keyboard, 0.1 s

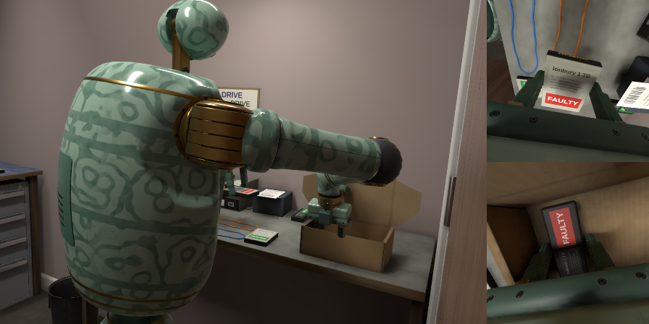R 261 387 1034, 10 98 17, 87 0 -49, 54. L -2 290 1226, 17 98 -10, 52 0 85, 69. Base. Camera 410, 1 16 99, 100 -5 0

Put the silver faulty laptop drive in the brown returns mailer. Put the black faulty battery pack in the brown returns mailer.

R> r14 z8 L> d17 r1 s16 x10
